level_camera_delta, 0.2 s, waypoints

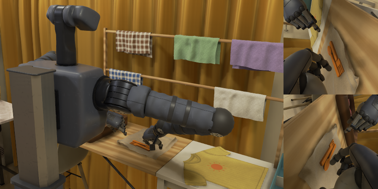R 85 614 1231, 33 80 50, -83 0 55, 33, tips 15 16 124, 15 83 125, 6 44 75, -10 40 66, -21 39 59. L -96 612 1370, 33 80 50, -83 0 56, 37, tips 15 -11 124, 15 -82 125, 6 -43 74, -10 -40 66, -21 -39 60. Base. Camera 680, 1 28 96, 100 -4 0

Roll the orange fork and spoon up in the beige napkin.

R498504500502500498488t500506500i500488500m500499501r500500500l501500499 L500504500503500498485t500489500i500509500m500499500r500500498l500500500 B500500500
